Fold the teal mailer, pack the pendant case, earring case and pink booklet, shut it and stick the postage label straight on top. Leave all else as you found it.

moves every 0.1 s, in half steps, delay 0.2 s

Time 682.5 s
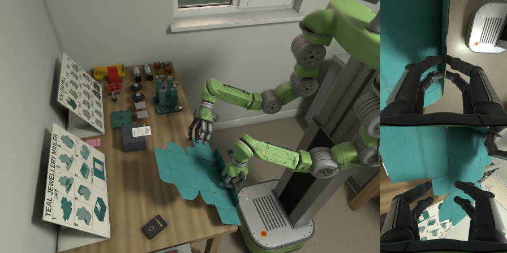C547 R511731444474566429553449433043t518470647i518530647m482530647r482470647e603704488 L551749401491600498596509526000t518507644i518495643m482495643r482507644e632699394

hold
hold
R502500499
hold
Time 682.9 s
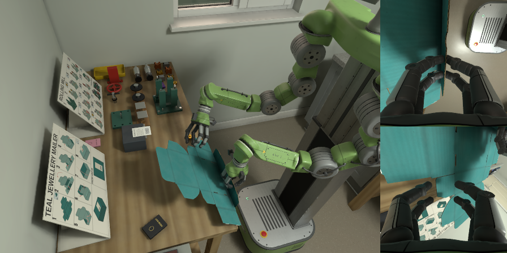C547 R510732444473565429555450433043t518470647i518530647m482530647r482470647e603705488 L551749401491600498596509526000t518507644i518495643m482495643r482507644e632699394

hold
R492510491498502501500
R481522480495502504500
R486520467495502504500
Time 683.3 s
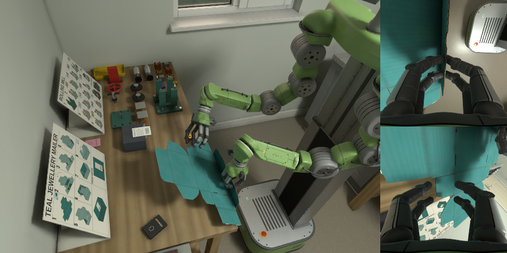C547 R509733443472565429554450433043t518470647i518530647m482530647r482470647e603705487 L551749401491600498596509526000t518507644i518495643m482495643r482507644e632699394

R502506459t500502500i500499500m500499500r500501500
R516488466508506494500t500505500i500495500m500495500r500505500
R520474481520510483500t500505500 Li500518491m500519490r500478488
R518472488528510477500t500505500i500495500m500495500r500505500
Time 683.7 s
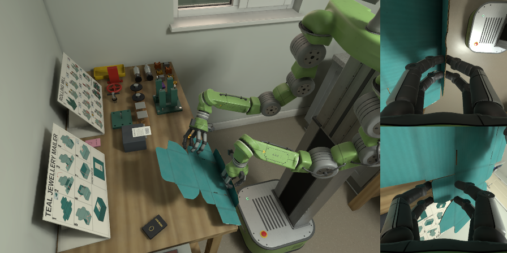C547 R508736437471563428554449433042t518471647i518529647m482529647r482470647e602705486 L551749401491600498596509526000t518507644i518495643m482495643r482507644e632699394

R514478491528510474500t500499500i500495500m500495500r500505500
R508484491530508473500i500495500m500495500r500505500
R507488489531508474500t500498500i500495500m500495500r500505500
R505490488531506474500i500495500m500495500r500505500 L500500500
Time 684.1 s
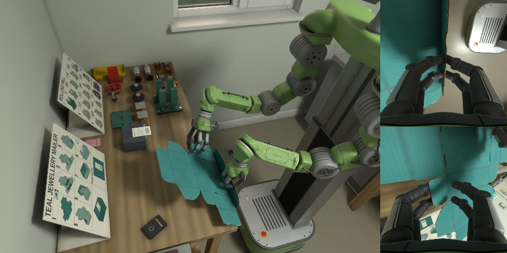C547 R511731435479582446539456419033t518473647i518522647m482522647r482477647e597700482 L551749401491600498596509526000t518507644i518495643m482495643r482507644e632699394

R505492488530504473500i500495500m500495500r500505500
R504492489530504473500i500495500m500495500r500505500
R501494489530502473500i500495500m500495500r500505500
R503498487530500473500i500495500m500495500r500505500
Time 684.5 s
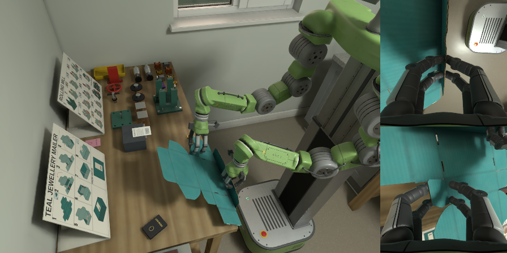C547 R512730433492593463529467410029t518472647i518517647m482517647r482482647e590694478 L551749401491600498596509526000t518507644i518495643m482495643r482507644e632699394

R503498487528500471500i500495500m500495500r500505500
R503500487530500473500i500495500m500495500r500506500
R503500487530498473500i500495500m500495500r500506500
R504500486531496474500i500495500m500495500r500506500
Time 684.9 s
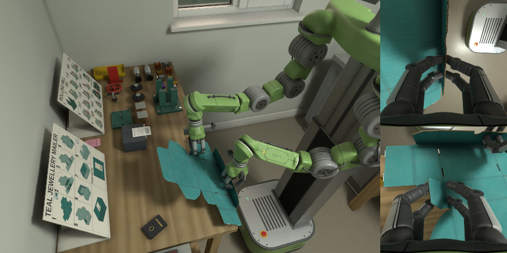C547 R513730431512598483523481405023t518472647i518512647m482512647r482488647e578683470 L551749401491600498596509526000t518507644i518495643m482495643r482507644e632699394

R503500487529494476500i500494500m500494500r500501500
R504500489522496482500t500508498i500491496m500491496r500511495
R503500495509498492500t500517495i500481489m500481489r500523488
Rt500523491i500474481m500472480r500533479
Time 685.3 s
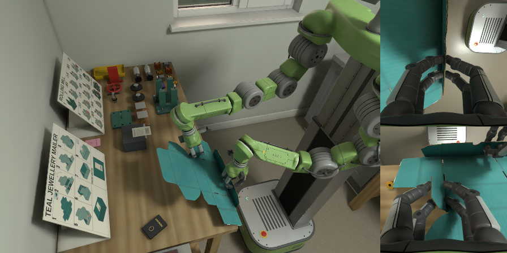C547 R513731429530595505524497403016t518473647i518506647m482506647r482490648e566670460 L551749401491600498596509526000t518507644i518495643m482495643r482507644e632699394

Ri500480486
R504498502t500509496i500488492m500478486r500526484
Rt500506498i500492496m500482490r500523488
R503502500498500504500
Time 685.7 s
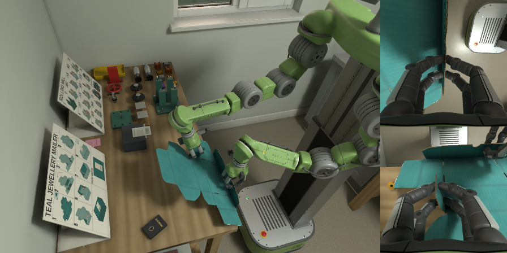C547 R513731429532595507525499403000t518484644i518496641m482504645r482492646e563667458 L551749401491600498596509526000t518507644i518495643m482495643r482507644e632699394

R504506502496500514500i500491495m500481489 L503496500
R507510502492500525500t500507497i500490494m500480488r500524487 L504494502500500497500
R510514502491500530500t500509496i500487492m500477486r500527484 L504494502
R513516503491500530500t500512495i500485490m500474484r500529482e559572524 L504492502500502497500e494496499
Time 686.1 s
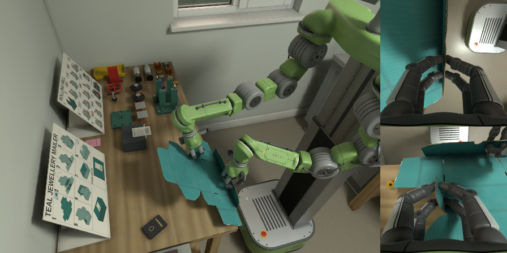C547 R513732429525597505525499403000t518483644i518497641m482505645r482492646e566670459 L551749401492600498596509526000t518507644i518495643m482495643r482507644e632699394

R513516503491500530500t500513494i500483489m500473482r500531480e533546512 L504492502500502497500e490496500
R511518501491500530500 L501492502502500496500
R510520502490500532500 L498490501
R513524503490502532500 L501492502500500497500
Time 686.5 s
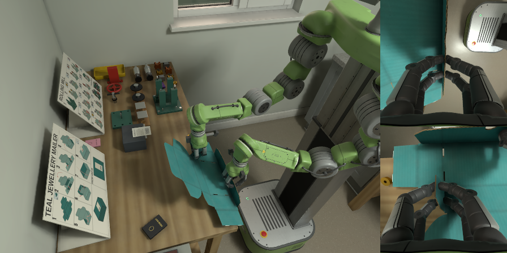C547 R514735429504600500525499403000t518484644i518496641m482504645r482492646e578683464 L552748401494600498596506526000t518507644i518495643m482495643r482507644e631698394

R513522503491500530500 L501490502
R514524504491500530500 L501492502500500497500
R514526504491500530500 L501492502
R513526503490500532500 L500492500500500497500
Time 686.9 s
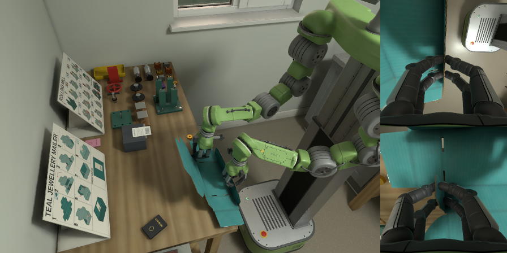C547 R516739430482598493525498403000t518484644i518496641m482504645r482492646e591693470 L552746401496600499596504526000t518507644i518495643m482495643r482507644e630697394

R514528501490500532500 L500490500
R515528503491500530500 L500490500503502497500
R515530503491500530500 L500492500
R513528503491500530500 L498494501500500497500t500491496i500513493m500513493r500485492
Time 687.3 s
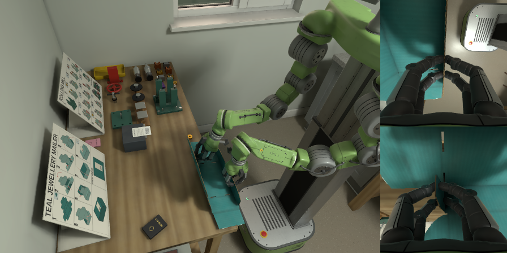C547 R518745430459590487525498403000t518484644i518496641m482504645r482492646e608703478 L552744401499600500597501526000t518507644i518495643m482495643r482507644e628695394

R513524503493500526500t501512495i500484490 Lt500498499i500503499m500503499r500496499
R510518502495500519500 L501498502t500501500i500499500m500499500r500501500
R507512502496500511500 Lt500501500i500499500m500499500r500501500
Lt500502500i500499500m500498500r500502500
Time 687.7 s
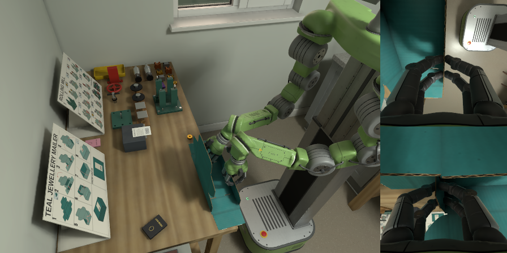C547 R519749430443580483526498403000t518484644i518497641m482504645r482492646e618707484 L551743401500600500597500526000t518508644i518493644m482493644r482508645e627695394

Lt500502500i500498500m500498500r500502500
Lt500508501i500490501m500491501r500508501
Lt500510501i500489501m500489501r500510501
Lt500509501i500490502m500490502
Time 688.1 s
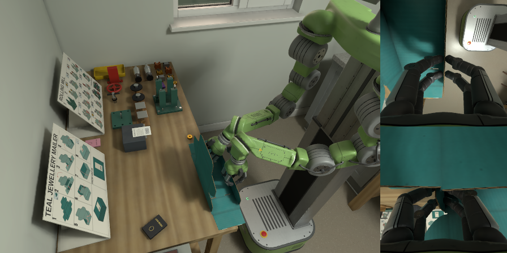C547 R519749430442579482526497403000t518484644i518497641m482504645r482492646e619707485 L551743401500600500597500526006t518512645i518490644m482490644r482512645e627695394

Lt500504501i500494502m500493502r500505501
Lt500502501
Rt500512495i500485491m500473482r500532479 Li500498501
hold
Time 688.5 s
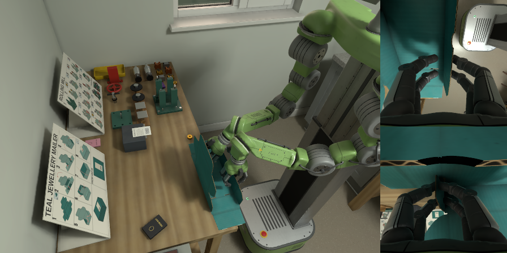C547 R519749430442579482526497403000t518484644i518497641m482504645r482492646e619707485 L551743401500600500597500526024t518521646i518480646m482480646r482520646e627695394

L502496499
L502472499i500499500
L502440496501502502500t500499500i500502500m500502500r500499500
R506512501 L502440483503518513500t500496500i500505500m500505500r500500501
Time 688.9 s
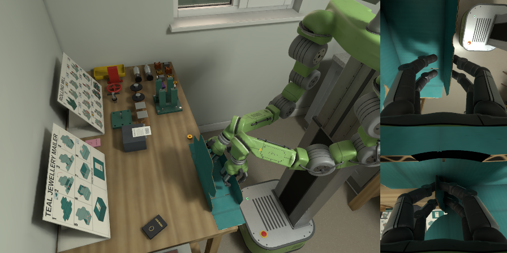C547 R519749431442579482526497403000t518484643i518497641m482504645r482492646e619707485 L552742401500600500597500526026t518521646i518479647m482479647r482521647e627694394

L503468466505540525500t500496500r500500501
L506490454505554535500t500496500i500505500m500505500r500501500
L505496446506556539500t500496500i500505500m500505500r500500499
L505498446506556539500t500496500i500505500m500505500
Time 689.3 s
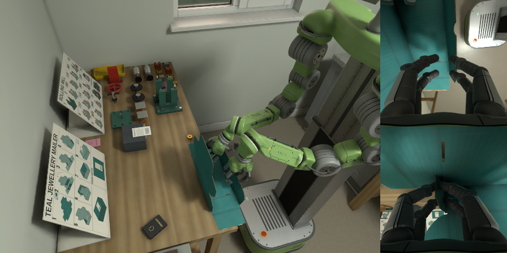C547 R519749430441579482526497403000t518484643i518497641m482504645r482492646e619707485 L551734396488599504599512508018t518517646i518484647m482484647r482521647e631694393

Re503500503 L505498446505558537500t500496500i500505500m500505500e543536496
L506500448505558537500t500496500i500506500m500505500
L508502450506558539500t500496500i500506500m500505500
L519504453506558539500t500496500i500506500m500505500
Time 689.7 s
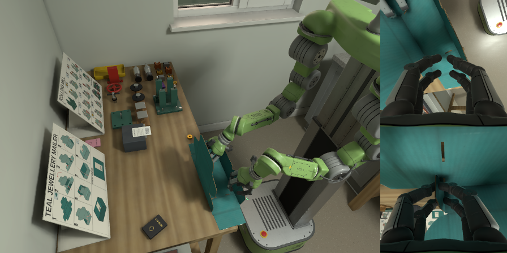C547 R519749430441579482526497403000t518484644i518496641m482504645r482492646e619707485 L552733385465592518587539470008t518513646i518489647m482489647r482521646e642702391

L530506457506558539500t500496501m500505500
L535508461506558539500t500496500
Re497518500 L536510462505558537500i500502499m500501500
Re500520500 L531526469505556537500t500493496i500512494m500511495r500489497e491500489
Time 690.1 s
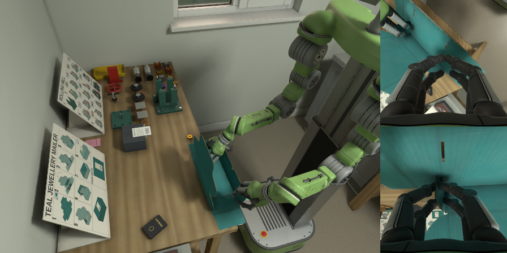C547 R519749430441579482526498403000t518484644i518496641m482504645r482492646e619707485 L556734376453578541553562442000t518508647i518494647m482495647r482521646e647706391

Ri500486492 L525544477505554535500t500496498i500508497m500506497r500493499
L515568487506550532500i500507497m500504498r500496499
L509582495503544529500
L506562501502528519500i500506497
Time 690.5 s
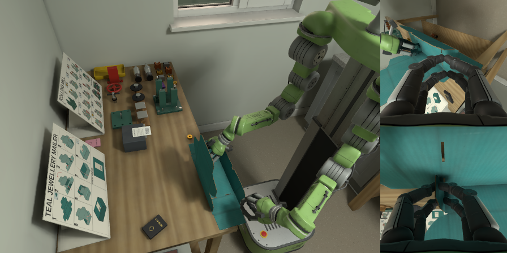C547 R519749430441579482526498403000t518484644i518496641m482504645r482492646e619709485 L562742370456562565505574433000t518507647i518495647m482501644r482515645e642707385

Lt500497498r500499500
L503502503
Li500505498
Li500505498
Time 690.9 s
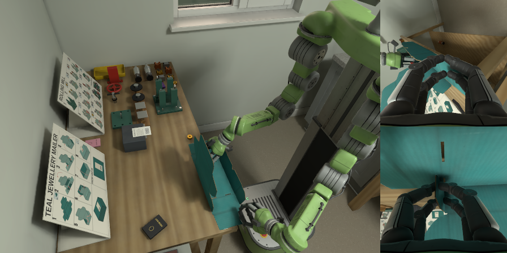C547 R519749430441579482526498403000t518484644i518496641m482504645r482492646e619709485 L562750370459557571490575434000t518508646i518495647m482501644r482515645e640709383

Lt500497499
L501500504500500503500
L503500516498498507500
L501500530496498508500
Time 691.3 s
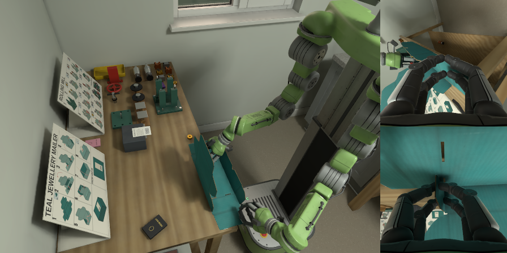C547 R519749430441579482526498403000t518484644i518496641m482504645r482492646e619709485 L562750371459557571490574434000t518508646i518495647m482500644r482515645e640709383

L496500545497498505500i500504498
L477494545498500501500
L449482524502500496500
Ri500487493m500472481r500533478 L427472509502500490500
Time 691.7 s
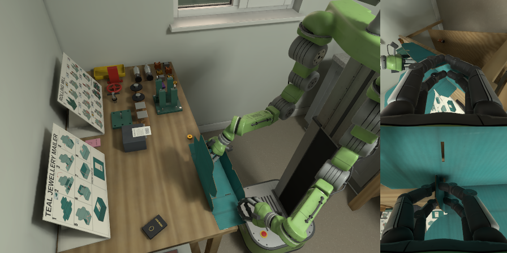C547 R519749430441579482526498403000t518484644i518496641m482504645r482492646e619709485 L562750377456557569488573432000t518508646i518495647m482500644r482515645e644710387

L423472520503500487500
R503512500 L433480545504498486500t500498499
L456490570505498488500
L485502580504500489500
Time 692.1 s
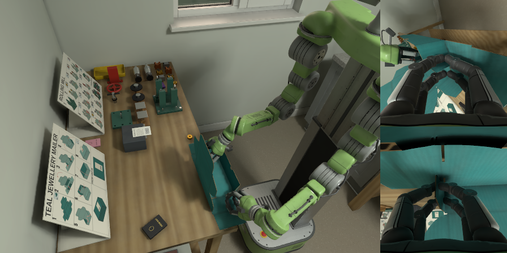C547 R519749430442579483526498403000t518484644i518496641m482504645r482492646e619709485 L546745384461559571494575434000t518508646i518495646m482500644r482515645e634708382

L518512578503500487500
L534516563502498490500
L525512534
L509504508502500499500
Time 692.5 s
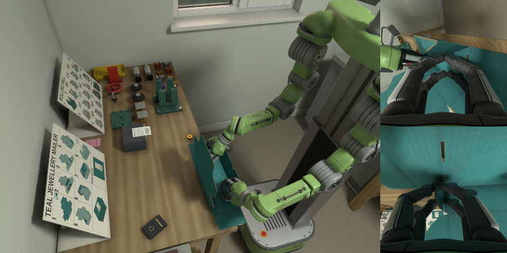C547 R519749430442579482526498403000t518484643i518497641m482504645r482492646e619709485 L547747399466561572501576436000t518508646i518495646m482500644r482515645e638709387

hold
L500500500
hold
L495494488502500499500
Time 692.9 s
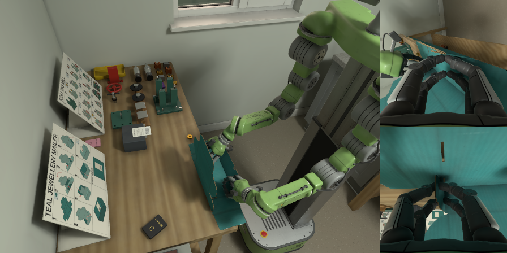C547 R519749430442579482526498403000t518484643i518497641m482504645r482492646e619709484 L548748400466561572502577436000t518508646i518495646m482500644r482515645e639709387

L479484455502500493500i500503498
L470480423502500490500
L479490406503500487500
L492504400503500487500
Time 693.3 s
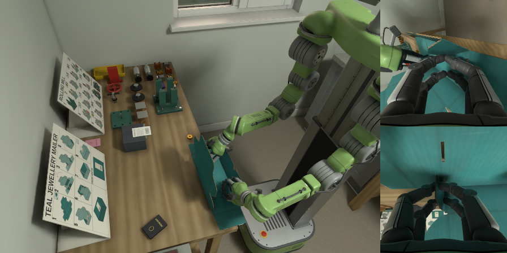C547 R519749430442579482526498403000t518484643i518497641m482504645r482493646e619709484 L544745392469561573505578437000t518508646i518495646m482500644r482515645e631707383

L500514399503500487500
L490516407503500487500t500499500i500499501m500496502r500499501
L468516420501500489500r500498501
L449512441500500490500t500498500m500496502
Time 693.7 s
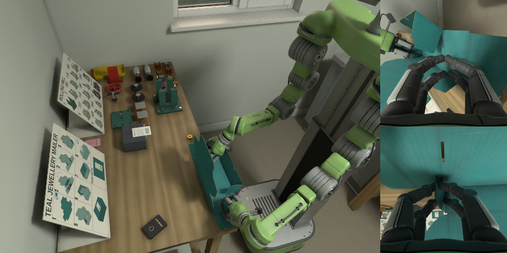C547 R519749430441579482526498403000t518484643i518497641m482504645r482492646e619709485 L543748371474561575512579440000t518508646i518495646m482500645r482515646e620701370

Ri500488494 L440508469501500492500r500496501
L446504501499498493500r500496501
L459500539497498497500r500495500
L489500561r500494500
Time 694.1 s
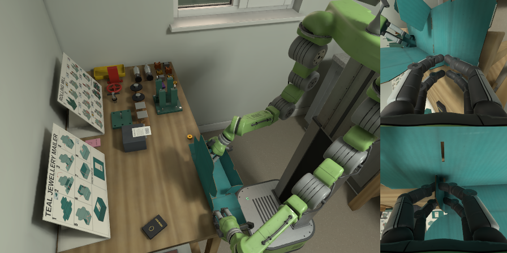C547 R519749430442579483526498403000t518484643i518497641m482504645r482492646e619709485 L533750363479561577516580442000t518507647i518493647m482496647r482513647e608695361

L533500558498496501500t500498500r500494500
L562500553498492501500t500499499i500504498m500504498r500496498
L559500562500490500500t500491495i500516492m500515492r500485492
Rt500511496r500533477 L540500576501490502500t500486492i500522488m500521488r500479488
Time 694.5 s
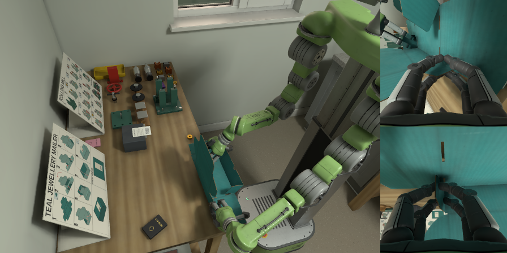C547 R519749430442579482526498403000t518484643i518497641m482504645r482493646e619709485 L536750374476562575518578441000t518507647i518493647m482495647r482508648e614700369

L508502585503490500500t500493497i500511495m500510495r500490495
L478500580502492499500t500498499i500504498m500504498r500496498
R502512499 L448502569502492499500m500501499r500495498
L440500547501492502500t500498499
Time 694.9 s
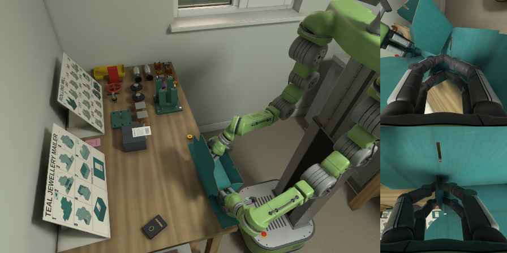C547 R519749430441579483526498403000t518484644i518497641m482503644r482492646e619709484 L538750390471562573523578442000t518507646i518495646m482498646r482509647e625705380

L463498521
hold
hold
L505472496
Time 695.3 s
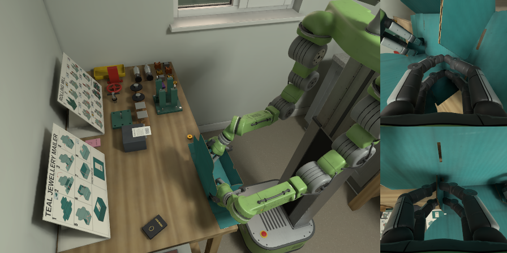C547 R519749431442579483525498403000t518485643i518497641m482503644r482491646e619709484 L530750396468562572525579444000t518507646i518495646m482497646r482509647e621704380

L506444492m500503499r500496498
L508432491t500498499
L512436490502498496500i500504499
L524452491515484480500i500504498m500503498
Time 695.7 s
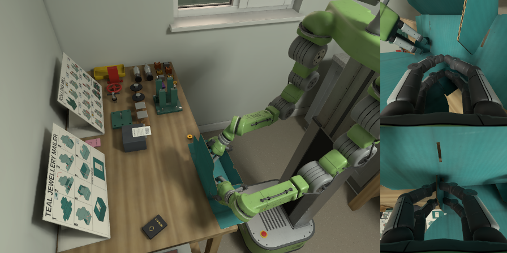C547 R519749430442579483525497403000t518485643i518497641m482503644r482492646e619709484 L531742395468562572524579443000t518507646i518495646m482496646r482509647e622704381

L536468491528468461500
L540482485537462454500
L534488475541462453500e516498492
L525494464546466452500e503498482
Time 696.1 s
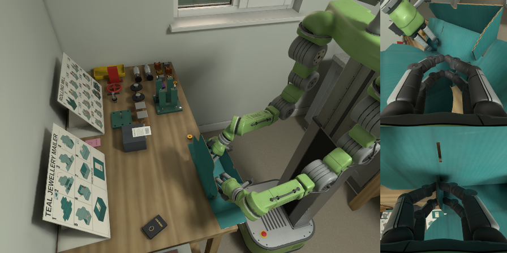C547 R519749430442579482525497403000t518485643i518497641m482503644r482492646e619709484 L537733392467557575551578464000t518507646i518495646m482496645r482509646e627701381

L518500456546468452500
L516508456543472449500
L514514460539476444500
R501508502500500497500 L509518464537478441500
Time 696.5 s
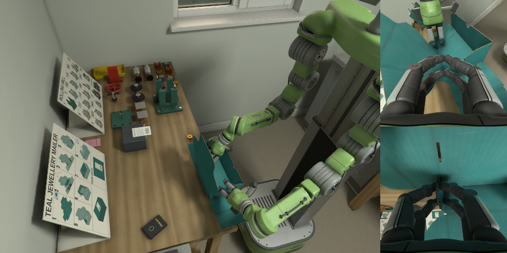C547 R519749430442579483525497403000t518485643i518497641m482503644r482492646e619709484 L541732385465545583577563498000t518507646i518495646m482496645r482509646e627701378

R500504500501500494500 L506526466534482441500
R497500500502500493500 L502546477535488442500
R496498498501500494500m500474482r500534476 L498562488532492448500
R497498500500500497500i499486493 L499544498519496466500
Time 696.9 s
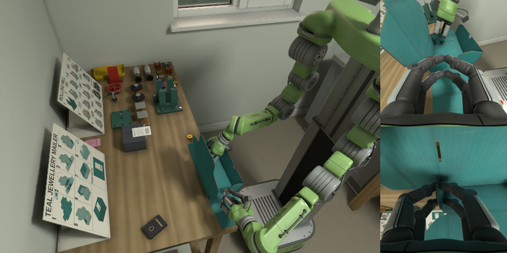C547 R519749430444581483525497403000t518485644i518497642m482503644r482492646e618709484 L543737377470535589595523523000t518507646i518495646m482496645r482509646e621697370

Rt501504498i499494497m499481488r499527483 L501516502i500503498
Ri499495498m499481489r499526484
Rr499527484 Lm500503499
hold
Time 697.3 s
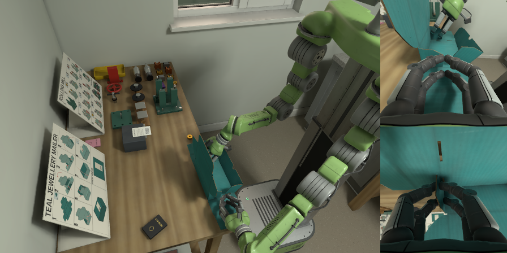C547 R518749430446582484525498403000t518484644i518497642m482504644r482492646e616709483 L543745376474529592596500527000t518507646i518494646m482496645r482509646e614695363

Li500504499
hold
L500498503
hold
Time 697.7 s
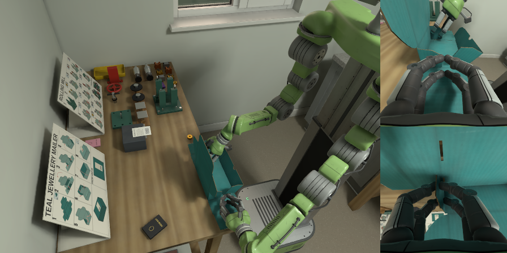C547 R519748430445582484525498403000t519484644i518497642m482504644r482492646e616709483 L543744377474529592596500527000t518507646i518494646m482496646r482509646e614695364

hold
hold
L503498500t500503501i500498501m500498501r500501501
Ri500494497r500526484 Lt500528506i500474506m500472507r500525505
L501498502t500561502i500436502m500440504r500553504
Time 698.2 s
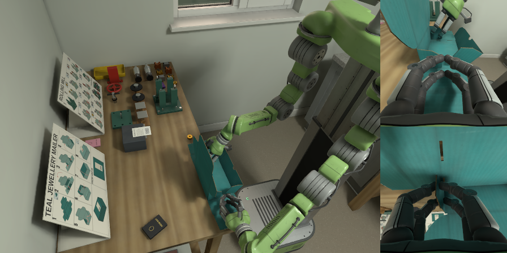C547 R519748430445582484525498403000t519484644i518497642m482504644r482492646e616709483 L543744377474530592596500527000t518508646i518494647m482496646r482509647e614695364

Lt500581485i500415486m500415487r500576491
Lt500564478i500429477m500433482r500573476
Lt500533482i500459478m500459481r500545478
Lt500513490i500481487m500479485r500522485
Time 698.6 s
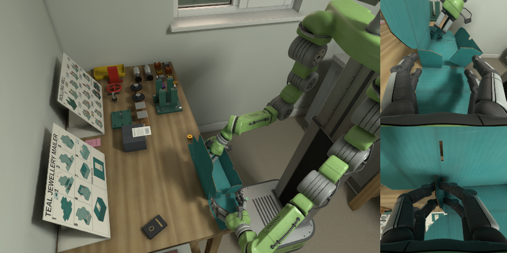C547 R519749430445582484525498403000t519484644i518497642m482504644r482492646e616709483 L543744377474530592596500527126t518588639i518415642m482418643r482581644e614695364

Lt500506494
hold
Rm500481490
Lr500500499
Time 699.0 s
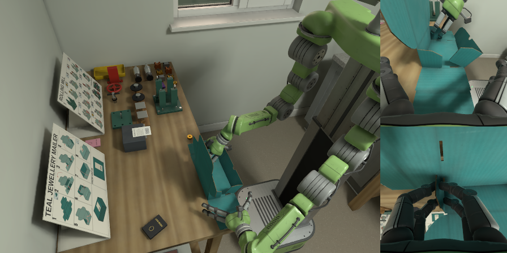C547 R519749430445582484525498403000t519484644i518497642m482504644r482492646e616709483 L543744377474530592596500527126t518602628i518397628m482398629r482603629e614695364

L502500506t500499500i500501500m500501500r500499500
L507504521500498500500t500496502i500506504m500505504r500495503
L511508535t500497502i500503502m500503502r500499500
L512510542502498499500t500497503i500505504m500505504r500498501
